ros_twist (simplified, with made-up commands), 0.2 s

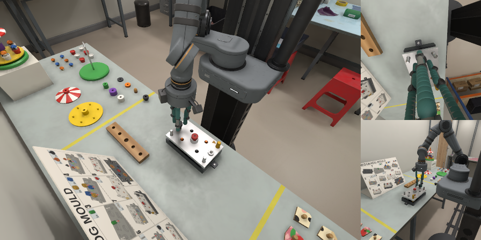R 361 9 98, 0 0 -100, -85 -52 0, 34. Base. Camera 694 293 657, -48 -41 -78, -67 74 3

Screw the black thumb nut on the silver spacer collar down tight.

twist: {linear: {x: 0.000, y: 0.000, z: 0.000}, angular: {x: -0.04, y: 0.00, z: 2.05}}
gripper: {position: 0.034}
cmd_vel: {linear: {x: 0.000, y: 0.000}, angular: {z: 0.00}}
